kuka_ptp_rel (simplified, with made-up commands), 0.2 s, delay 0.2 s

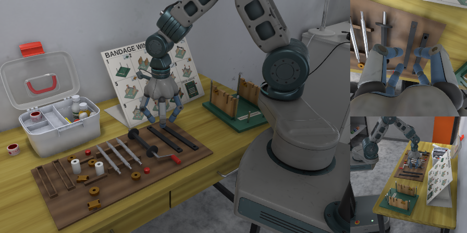R joints 55 -64 28 114 0 38 153, 511 -74 95, 0 0 -100, -81 -59 0, 44, tips 0 -32 157, 31 0 158, 0 32 158, -32 0 157. Torso joints 582. Base. Camera 32 637 624, 44 -73 -52, -86 -52 0

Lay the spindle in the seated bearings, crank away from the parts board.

PTP_REL {A1 -9.83, A2 9.35, A3 -1.18, A4 3.51, A5 -0.22, A6 -2.46, A7 3.86}
GRIP(44.0)
